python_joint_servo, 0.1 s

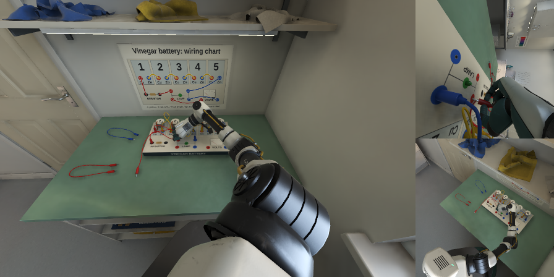R joints 25 45 74 94 -78 -129, 544 -411 914, 73 13 -67, -18 98 0, 1, tips 19 36 106, 18 58 107, 7 45 63, -10 43 56, -22 42 51. Torso joints 380. Base. Head -52 45. Camera 51 -70 1483, 42 -55 -72, -79 -62 1
arm.servo_j([0.429, 0.783, 1.289, 1.637, -1.358, -2.250])
arm.gripper.move(0.001)
arm.move_thumb(0.019, 0.036, 0.106)
arm.move_index(0.018, 0.058, 0.107)
arm.move_middle(0.007, 0.045, 0.063)
arm.move_ring(-0.010, 0.043, 0.056)
arm.move_little(-0.022, 0.042, 0.051)
torso.move(0.380)
base.move(0.000, 0.000, 0.000)
head.move(-0.907, 0.785)

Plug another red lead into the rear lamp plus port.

arm.servo_j([0.439, 0.767, 1.282, 1.620, -1.356, -2.248])
arm.gripper.move(0.000)
arm.move_thumb(0.019, 0.043, 0.103)
arm.move_index(0.019, 0.052, 0.104)
arm.move_middle(0.007, 0.044, 0.063)
arm.move_ring(-0.010, 0.042, 0.056)
arm.move_little(-0.021, 0.041, 0.051)
head.move(-0.910, 0.785)
